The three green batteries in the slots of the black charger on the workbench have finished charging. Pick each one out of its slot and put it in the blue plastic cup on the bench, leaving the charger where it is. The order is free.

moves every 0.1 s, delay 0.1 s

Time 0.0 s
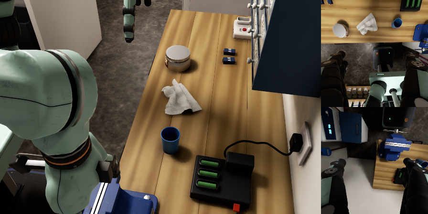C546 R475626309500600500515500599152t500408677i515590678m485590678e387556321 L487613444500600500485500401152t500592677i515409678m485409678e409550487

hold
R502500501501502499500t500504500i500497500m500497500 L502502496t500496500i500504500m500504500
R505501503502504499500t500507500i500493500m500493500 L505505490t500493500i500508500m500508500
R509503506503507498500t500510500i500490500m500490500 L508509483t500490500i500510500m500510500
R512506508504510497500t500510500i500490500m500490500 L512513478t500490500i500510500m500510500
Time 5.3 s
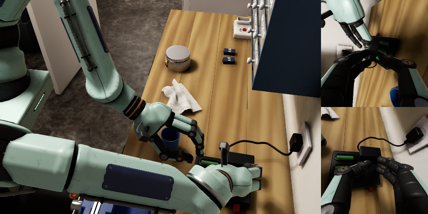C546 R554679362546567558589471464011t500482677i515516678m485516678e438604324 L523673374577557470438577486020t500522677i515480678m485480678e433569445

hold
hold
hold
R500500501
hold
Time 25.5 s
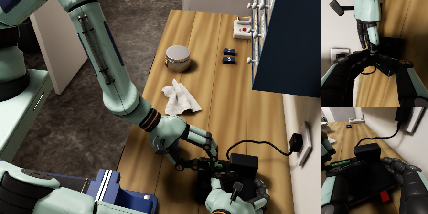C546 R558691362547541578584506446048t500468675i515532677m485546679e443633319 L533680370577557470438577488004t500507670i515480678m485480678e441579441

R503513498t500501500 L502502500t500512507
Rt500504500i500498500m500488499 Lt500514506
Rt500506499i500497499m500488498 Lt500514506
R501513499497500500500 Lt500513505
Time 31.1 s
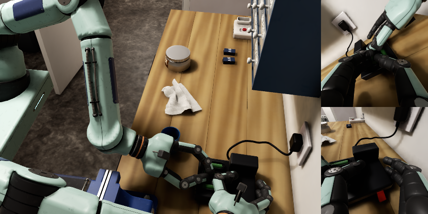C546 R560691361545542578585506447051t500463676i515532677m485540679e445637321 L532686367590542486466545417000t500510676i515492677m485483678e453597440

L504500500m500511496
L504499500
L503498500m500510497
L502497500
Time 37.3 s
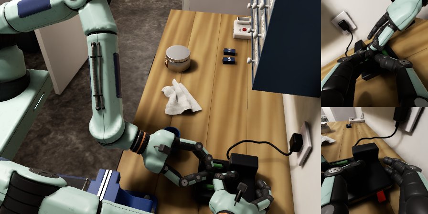C546 R560691361545542578585507447050t500463676i515532677m485539679e445637322 L532686368589542481464540416005t500514675i515487677m485485677e456599446

L501505501
Lt500507502m500499500
hold
Lt500504502i500502500m500501500
L500505500t500499501i500505500m500504500
Ri500499500 Lt500498501
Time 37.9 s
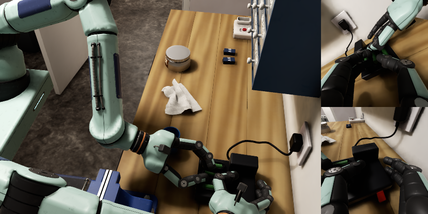C546 R560691361546542578585507447050t500463676i515533677m485539679e445637322 L532686368589541481464540416011t500517675i515483678m485482678e456599447

Rt500503500 Lt500498501i500505500m500504500
L501504501t500498501i500505500m500499500
Lt500502501i500505500
Lt500501501i500501500m500501500
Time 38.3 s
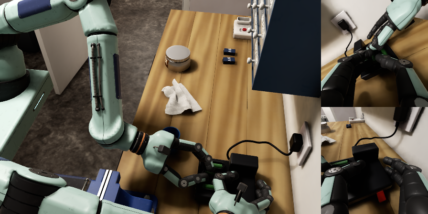C546 R560691361546542578585507447050t500463676i515532677m485539679e445637322 L531686368589541481464540416004t500513676i515489678m485484678e456599446

Rt500502500i500501500 Lt500497499i500502499m500506499
Lt500493497i500504497m500509497
Rt500501500 Lt500490495i500507496m500510496
Lt500491496
Rt500502500 L501503501i500504499m500510497
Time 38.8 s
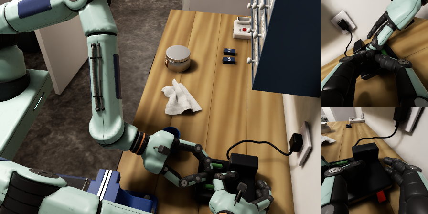C546 R560691361545542578585507447050t500463676i515533677m485539679e445637322 L532686368589542481464540416000t500512675i515494676m485485678e456599446

Rt500503500i500499500 L501503500
Rm500494499 Lt500492497
Rt500504500 L501502501m500511496
hold
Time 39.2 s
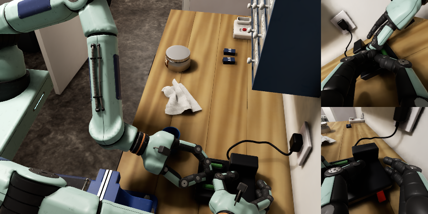C546 R560691361545542578585507447050t500463676i515532677m485539679e445637322 L531686368589542482464540416000t500511675i515497675m485485678e456599446

Rt500503500 L502501503
Rm500495499 L502500504
Rt500502500i500501500 L502500504
Rm500496499 L502500504
L502500504
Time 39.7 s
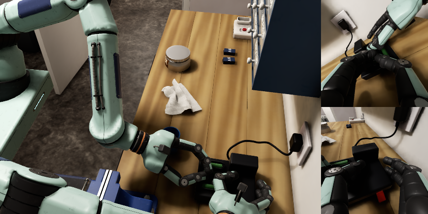C546 R560691361545542578585507447050t500463676i515532677m485539678e445637322 L532686368589542481463540416000t500511675i515497675m485486678e456599447

L502500504
hold
Rm500496499
Rt500503499i500499500m500495499
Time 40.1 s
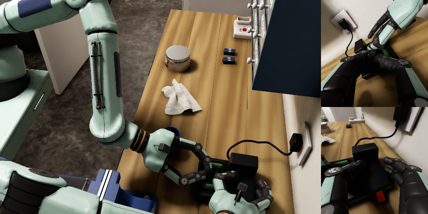C546 R560691361546542578585507447050t500463676i515533677m485539678e445637322 L532686369589542481463540416000t500511675i515497675m485486678e456598448

Lt500493497m500508497
Lt500498499i500501500m500503499
Rt500505500i500499500m500494500 Lt500501500i500499500m500499500
Rt500506499i500498499m500494499
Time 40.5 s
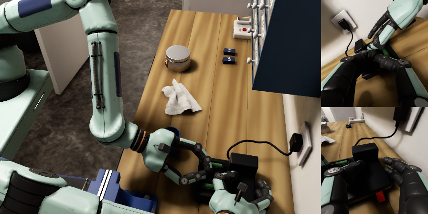C546 R560691361546542578585507447050t500463676i515532677m485538678e445637322 L532686369589542481463540416000t500512676i515497675m485486678e456598448

Lt500501500i500498500m500499500
Rt500505499i500499500 Li500498500m500498500
Lt500502500i500496500m500496500
Rt500504500 Lt500504500i500496500
Rm500495499 Lm500498500
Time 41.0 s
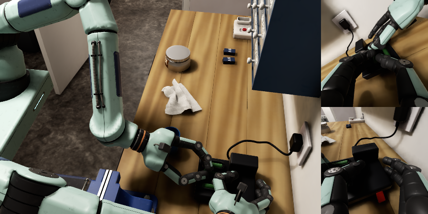C546 R560691361546542578585507447049t500463676i515531677m485538678e445636322 L532686369589542481464540416004t500515676i515494675m485483678e456598448

Ri500501500 Lt500503499m500501500
Lm500501500
hold
Rt500503500 L501502499
hold
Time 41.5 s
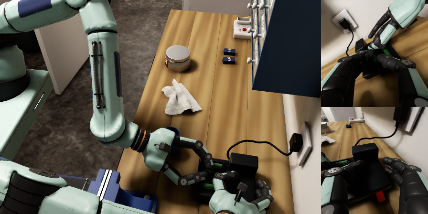C546 R560691361546542578585507447050t500463676i515531677m485538678e445637322 L532686370589542482464540416008t500518675i515492675m485482678e456598448

Lt500500501
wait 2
L501502499t500503502i500496503m500502500
Lt500499502i500499503m500505500
L500503498t500498501i500500502
Lt500497501i500504501m500506500
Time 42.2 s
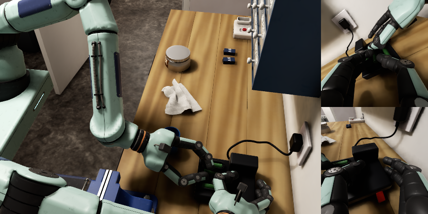C546 R560691361546542578585507447050t500463676i515532677m485538678e445637322 L532686369589542482464540416006t500516676i515489678m485484678e456599447

L501502498t500496501i500504500m500501500
Lt500496500
Lt500499499i500501499m500505498
Lt500498498i500503498m500508497
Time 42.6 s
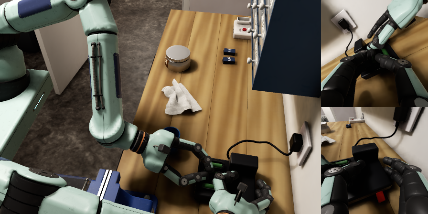C546 R560691361546542578585507447050t500463676i515532677m485538678e445637322 L531686369589542482464540416001t500512677i515493678m485484679e456599447

L502500500t500495497i500504497m500511496
L501499499i500504498
L501498499t500496498i500502499m500508497
L501497499t500498499i500499501m500506498
Lt500497499i500499501
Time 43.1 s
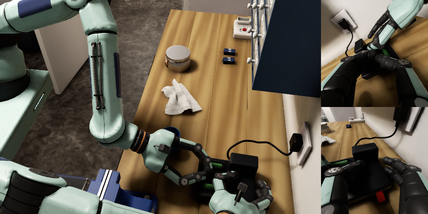C546 R560691361545542578585507447050t500463676i515532677m485538678e445637322 L532686369589542482464540416000t500512676i515497676m485486679e456599447

Lt500496499m500507498
Li500501500
Lt500496498i500502499m500507497
Lt500496498
L500499499t500495498i500503499m500508497
L500498499
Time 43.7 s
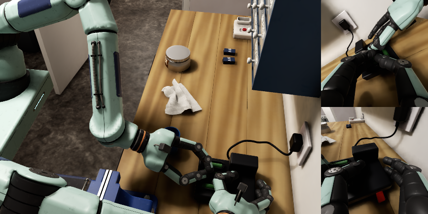C546 R560691361545542578585507447050t500463676i515532677m485538678e445637322 L532685369589542482464540416000t500510675i515496676m485487678e456598447

hold
hold
Lm500507498
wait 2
L501501500t500500499i500499500m500503498
L501502501t500506501i500492501m500498499
Rm500496500 L501503502t500510502i500487501m500494500
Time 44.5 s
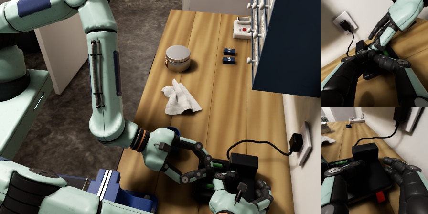C546 R560691361545542578585507447050t500463676i515532677m485538678e445637322 L532685369589542482464540416000t500509675i515496677m485489678e456598447

L501504502i500488501m500494500
Ri500501500 L501505502m500495501
L501505500t500499500i500502500m500502500
Rm500496499 L501505500t500496500i500504500m500505500
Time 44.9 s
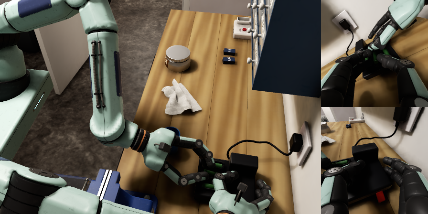C546 R560691361546542578585507447050t500463676i515532677m485538679e445636321 L532686369589542481464540416012t500518676i515484678m485483678e456598448

L501505500
L501504500t500496501i500504501m500505500
L501503499t500502500i500504500m500500499
Rm500495499 L501503499i500505500m500500499
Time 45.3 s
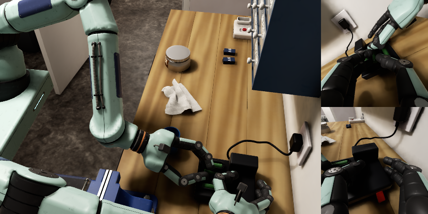C546 R560691361546542578585507447050t500463676i515532677m485538678e445637322 L532686369589542481464540416005t500514677i515488678m485485679e456599447

L501503499t500498499i500501499m500504498
L499503500t500494498i500503498m500507498
L498502500t500491497i500504497m500510497
L497501501t500490497i500505498m500511497
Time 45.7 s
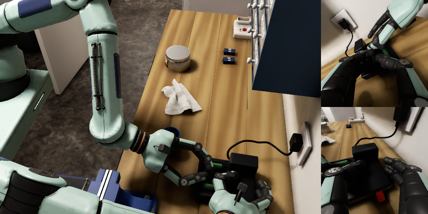C546 R560691361546542578585507447050t500463676i515532677m485538678e445637322 L531686369589542482464540416003t500513676i515491677m485485678e456599447

L496501502
L495501502t500492497m500511496e501500503
Rt500504499i500499500 L494500502m500512496
Rt500505499 L494500502t500492496m500513495
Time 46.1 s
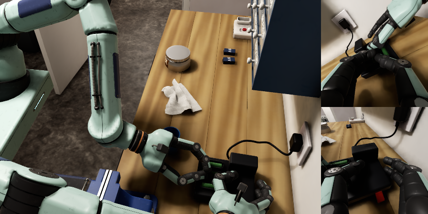C546 R560691361545542579585507447051t500462677i515532677m485537678e445636321 L530686369589542481464540416000t500512676i515496675m485485679e456599448

L495500502
Rt500506499i500499500m500495499 Lt500494498m500511496
Lt500493497m500512495
Lm500512495
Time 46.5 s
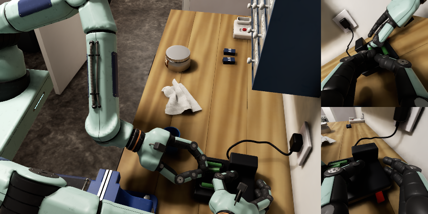C546 R560691361545542578585507447050t500462676i515532677m485537678e445636321 L529686370589542482464540416000t500511676i515496675m485485679e456598448

Lt500494498
Rt500505499 Lt500494497
Rm500496499 L499500498
L499500496t500493497i500502499m500512495
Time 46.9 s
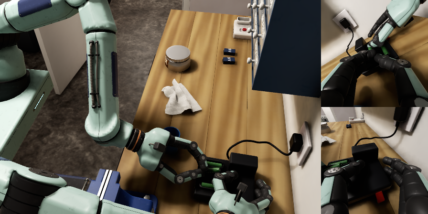C546 R560691361545542578585507447050t500462676i515531677m485537678e445636321 L529686370589542482464540416000t500510676i515496675m485486679e456598448

L499500495i500502500
Rt500506500m500495500 L500500496t500495498i500501500
Ri500499500 L501499497t500498500i500498501m500509497
Lt500497499i500499500m500510496
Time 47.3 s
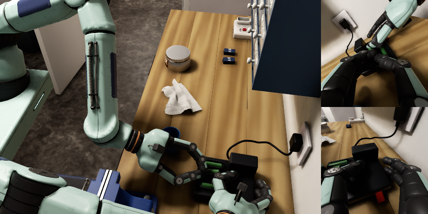C546 R560691361546542578585507447050t500462676i515531677m485537678e445636321 L528686369589542482464540416000t500510676i515496676m485486679e456598447

Rt500506499m500495499 L501500500t500498499i500498501m500507497
Rt500505499i500501500 L501500500i500498501
Rt500504499m500496499 Lm500506498
Rt500503500i500502501m500497500
